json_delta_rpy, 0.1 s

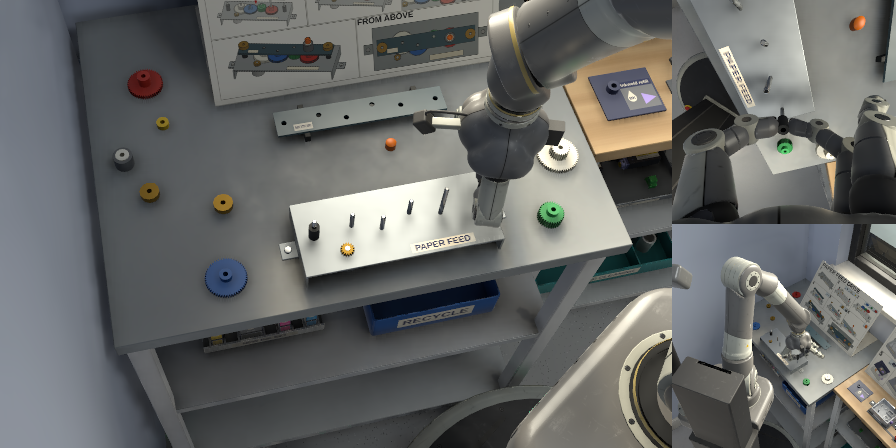R 394 -116 72, 2 -3 -100, 62 -78 4, 9, tips 0 -18 157, 30 106 171, 0 14 159, -30 110 169. Base. Camera 144 446 1004, 32 -37 -87, -71 -70 4

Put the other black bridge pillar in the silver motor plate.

{"arm": {"position": {"x": 0.0, "y": 0.1, "z": -9.2}, "grip": 0.00}}
